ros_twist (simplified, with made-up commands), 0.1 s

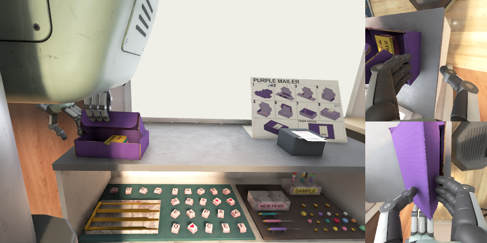R 485 71 859, 8 -2 -100, -99 7 -8, 37, tips 0 -28 145, 23 27 147, 0 27 146, -23 27 146. L 514 196 782, -2 -37 -93, 7 93 -37, 59, tips 0 39 145, 23 -38 147, 0 -38 147, -23 -38 147. Base. Camera -163 -166 1029, 96 -4 -28, -4 -100 4

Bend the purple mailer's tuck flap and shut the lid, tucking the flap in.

right_twist: {linear: {x: -0.047, y: 0.005, z: -0.067}, angular: {x: -0.01, y: -0.79, z: 0.01}}
right_gripper: {position: 0.035}
right_thumb: {thumb_x: 0.000, thumb_y: 0.000, thumb_z: 0.000}
right_index: {index_x: 0.000, index_y: 0.000, index_z: 0.000}
right_middle: {middle_x: 0.000, middle_y: 0.000, middle_z: 0.000}
right_ring: {ring_x: 0.000, ring_y: 0.000, ring_z: 0.000}
left_twist: {linear: {x: 0.000, y: 0.000, z: 0.000}, angular: {x: 0.00, y: 0.00, z: 0.00}}
left_gripper: {position: 0.056}
left_thumb: {thumb_x: 0.000, thumb_y: 0.000, thumb_z: 0.000}
left_index: {index_x: 0.000, index_y: 0.000, index_z: 0.000}
left_middle: {middle_x: 0.000, middle_y: 0.000, middle_z: 0.000}
left_ring: {ring_x: 0.000, ring_y: 0.016, ring_z: -0.001}
cmd_vel: {linear: {x: 0.000, y: 0.000}, angular: {z: 0.00}}
